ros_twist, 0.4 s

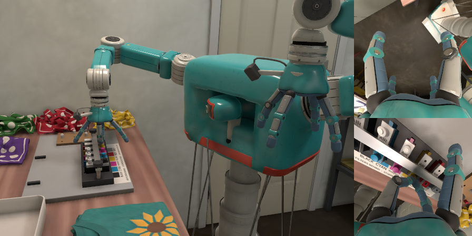R 378 -319 86, 1 1 -100, -55 -83 -2, 0, tips 0 -3 120, 84 0 118, 0 3 120, -85 0 117. L 314 334 301, 1 1 -100, 0 -100 -1, 126, tips 0 73 123, 73 0 123, 0 -73 123, -73 0 123. Base. Camera 817 598 488, -62 -73 -30, -77 64 3

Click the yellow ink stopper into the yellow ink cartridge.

right_twist: {linear: {x: 0.001, y: 0.001, z: -0.002}, angular: {x: 0.00, y: 0.00, z: 0.00}}
right_gripper: {position: 0.000}
right_thumb: {thumb_x: 0.000, thumb_y: -0.057, thumb_z: 0.056}
right_index: {index_x: 0.028, index_y: 0.000, index_z: -0.020}
right_middle: {middle_x: 0.000, middle_y: 0.074, middle_z: 0.090}
right_ring: {ring_x: -0.032, ring_y: 0.000, ring_z: -0.022}
left_twist: {linear: {x: 0.000, y: 0.000, z: 0.000}, angular: {x: 0.00, y: 0.00, z: 0.00}}
left_gripper: {position: 0.126}
left_thumb: {thumb_x: 0.000, thumb_y: 0.000, thumb_z: 0.000}
left_index: {index_x: 0.000, index_y: 0.000, index_z: 0.000}
left_middle: {middle_x: 0.000, middle_y: 0.000, middle_z: 0.000}
left_ring: {ring_x: 0.000, ring_y: 0.000, ring_z: 0.000}
cmd_vel: {linear: {x: 0.000, y: 0.000}, angular: {z: 0.000}}
